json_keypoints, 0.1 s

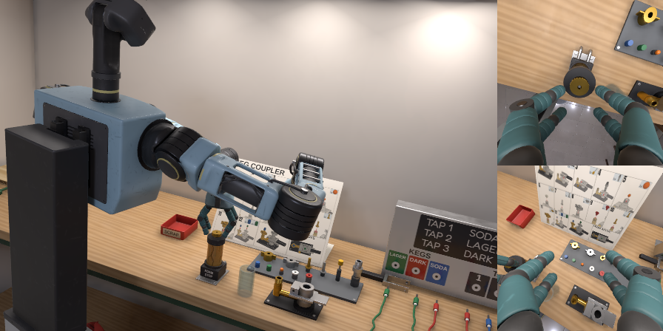R 522 -274 1135, 49 42 -76, 65 -76 0, 72, tips 19 -44 131, 19 44 131, -19 44 131, -19 -44 131. L 394 -103 1030, 0 0 -100, 51 -86 0, 41, tips 19 29 131, 19 -28 131, -19 -28 131, -19 28 131. Base. Camera -719 -968 1730, 78 54 -33, 60 -79 11
{"right": {"points": [463.4, -324.2, 1227.1, 491.9, -238.9, 1135.4, 551.7, -308.2, 1135.3], "thumb": [18.6, -44.0, 131.3], "index": [18.6, 43.7, 131.0], "middle": [-18.6, 43.7, 131.0], "ring": [-18.6, -43.7, 131.0]}, "left": {"points": [394.3, -103.1, 1150.2, 409.7, -128.8, 1030.1, 378.7, -76.5, 1030.3], "thumb": [18.6, 28.7, 131.0], "index": [18.6, -28.3, 130.7], "middle": [-18.6, -28.3, 130.7], "ring": [-18.6, 28.3, 130.7]}, "base": [0.0, 0.0, 0.000]}

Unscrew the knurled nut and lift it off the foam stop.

{"right": {"points": [463.3, -324.3, 1227.1, 491.7, -238.9, 1135.4, 551.8, -308.5, 1135.3], "thumb": [18.6, -43.8, 130.5], "index": [18.6, 44.0, 130.7], "middle": [-18.6, 44.0, 130.7], "ring": [-18.6, -44.0, 130.7]}, "left": {"points": [393.3, -102.2, 1134.5, 408.9, -128.1, 1014.5, 377.9, -75.6, 1014.6], "thumb": [18.6, 28.1, 130.5], "index": [18.6, -28.6, 130.7], "middle": [-18.6, -28.6, 130.7], "ring": [-18.6, 28.6, 130.7]}, "base": [-0.2, 0.0, 0.000]}
